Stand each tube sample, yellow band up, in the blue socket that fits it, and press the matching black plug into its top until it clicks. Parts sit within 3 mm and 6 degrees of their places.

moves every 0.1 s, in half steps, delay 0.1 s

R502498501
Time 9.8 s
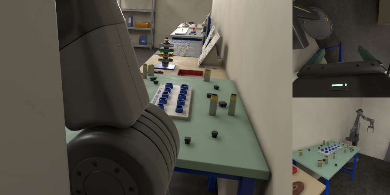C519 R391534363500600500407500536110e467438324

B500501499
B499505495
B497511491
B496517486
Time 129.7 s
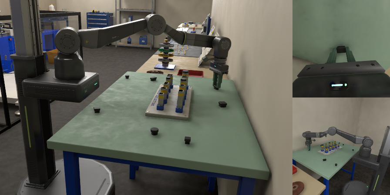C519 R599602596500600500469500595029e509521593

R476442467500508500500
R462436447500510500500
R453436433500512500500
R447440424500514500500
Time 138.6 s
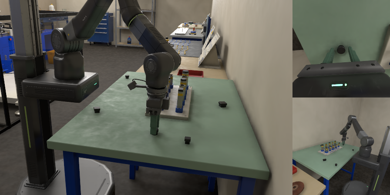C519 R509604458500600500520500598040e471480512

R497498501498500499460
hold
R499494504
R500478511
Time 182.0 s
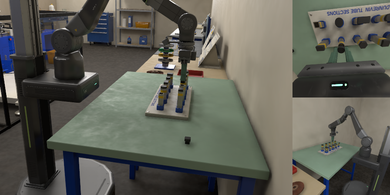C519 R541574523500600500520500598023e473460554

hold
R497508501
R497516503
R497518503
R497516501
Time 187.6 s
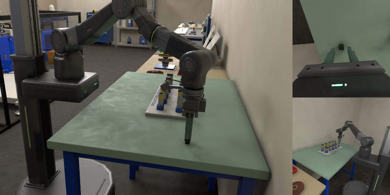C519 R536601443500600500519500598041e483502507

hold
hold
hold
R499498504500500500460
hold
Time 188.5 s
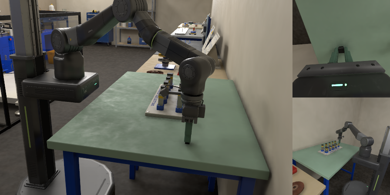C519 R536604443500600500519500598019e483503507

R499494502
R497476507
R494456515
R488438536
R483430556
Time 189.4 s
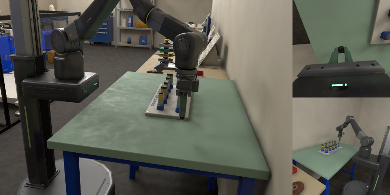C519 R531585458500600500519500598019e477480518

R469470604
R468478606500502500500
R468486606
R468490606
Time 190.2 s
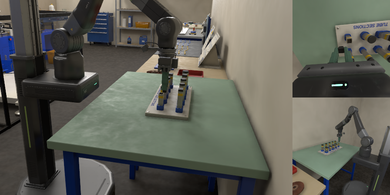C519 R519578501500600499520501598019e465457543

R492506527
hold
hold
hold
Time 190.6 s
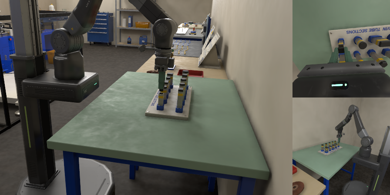C519 R517580507500600500520500598019e464455546

hold
R497508501
R497516501
R498518499
R498514499
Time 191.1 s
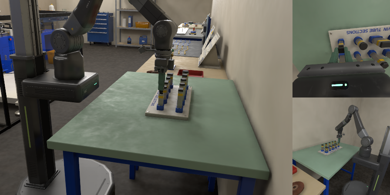C519 R517582507500600500520500598019e465456546

R498516499
R499520502
R499518502
R499516502
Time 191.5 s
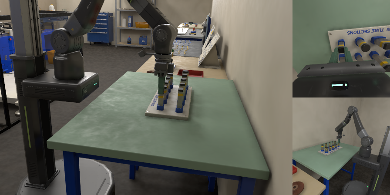C519 R517585507500600500520500598019e467458545

hold
R497514501
R497500501
R497488501
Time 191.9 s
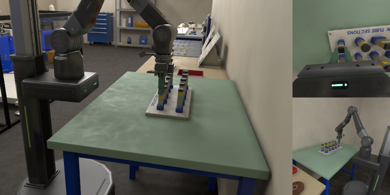C519 R517585507500600500520500598019e467458545

R499484502
hold
hold
hold
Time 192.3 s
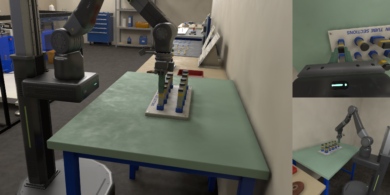C519 R517583507500600500520500598019e466457545

R497506501
R497512501
hold
R500502500
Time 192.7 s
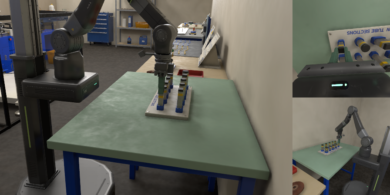C519 R517585507500600500520500598019e467458545

hold
hold
R497500501500500500523
hold
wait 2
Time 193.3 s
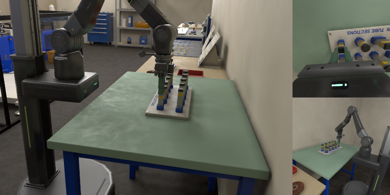C519 R517585507500600500520500598022e467458545

hold
hold
R499486502
R499466502
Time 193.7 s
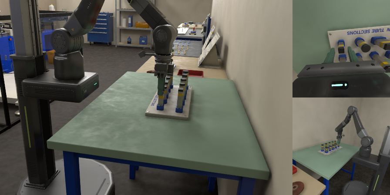C519 R517584507500600500520500598042e467457545

R494440504
R489422507
R483408511
R477404515
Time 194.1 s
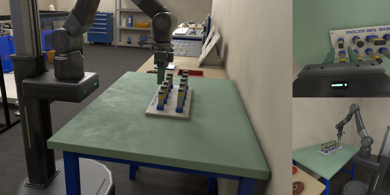C519 R515572508500600500520500598042e460452548

R467410520
R457426524
R453452527
R458484525
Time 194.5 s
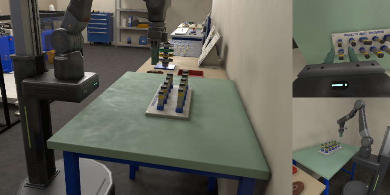C519 R508554512500600500520500598042e446444554

R470502516
hold
hold
hold
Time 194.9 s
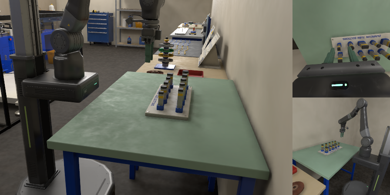C519 R503554515500600500520500598042e440441557

hold
hold
hold
hold
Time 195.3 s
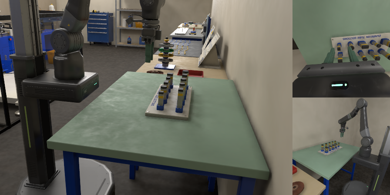C519 R503554515500600500520500598042e440441557

hold
hold
hold
hold
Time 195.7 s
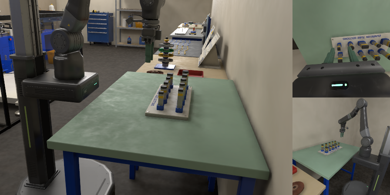C519 R503554515500600500520500598042e440441557

done
